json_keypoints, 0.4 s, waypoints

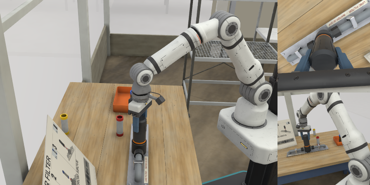R 638 11 939, 0 0 -100, 78 63 0, 53. Camera 1075 988 1676, -35 -80 -48, -92 39 3
{"arm": {"points": [637.9, 11.0, 1059.0, 609.3, -12.0, 939.1, 665.8, 33.6, 938.9]}}

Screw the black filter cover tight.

{"arm": {"points": [638.3, 11.8, 1058.8, 606.6, 9.9, 938.9, 669.3, 13.7, 938.7]}}
